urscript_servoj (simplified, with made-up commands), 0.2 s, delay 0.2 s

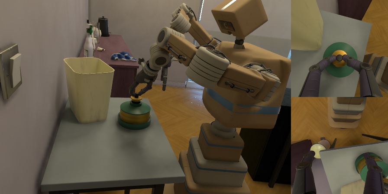R joints 134 2 -104 99 -70 38 99, 341 -61 141, 0 0 -100, 0 100 0, 126, tips 0 -74 146, 0 74 147. L joints 111 35 -87 104 -68 8 -162, 466 117 140, 29 -44 -85, -84 -54 0, 13, tips 0 15 146, 0 -15 146. Torso joints 376. Base. Camera 459 1015 503, -3 -92 -38, -99 -1 10
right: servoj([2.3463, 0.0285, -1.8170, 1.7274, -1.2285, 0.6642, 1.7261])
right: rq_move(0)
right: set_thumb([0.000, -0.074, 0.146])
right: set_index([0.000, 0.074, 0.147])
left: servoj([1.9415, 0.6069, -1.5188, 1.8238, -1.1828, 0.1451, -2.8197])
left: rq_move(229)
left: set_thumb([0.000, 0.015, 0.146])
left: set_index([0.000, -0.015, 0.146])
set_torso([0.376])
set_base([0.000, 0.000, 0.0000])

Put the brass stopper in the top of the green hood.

left: servoj([1.9317, 0.6126, -1.5179, 1.8275, -1.1707, 0.1373, -2.8255])
left: rq_move(255)
left: set_thumb([0.000, 0.006, 0.142])
left: set_index([0.000, -0.001, 0.141])
